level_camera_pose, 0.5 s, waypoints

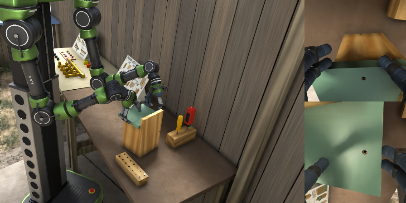R -27 706 1115, 22 94 24, -65 33 -69, 78, tips 0 -49 145, 12 46 147, -12 46 146. L 82 721 1238, -6 100 -6, 64 -1 -77, 70, tips 0 45 146, 12 -43 146, -12 -43 147. Base. Camera 1781, 5 48 88, 99 -11 0
R493676529522594524435533431078t500500500i500500500m500500500 L521680560494600494564499423070t500500500i500500500m500500500 B500500500

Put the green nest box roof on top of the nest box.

R493676528524594525436534431076i500499500m500497500 L520680560494600494563499422069t500498500m500499500
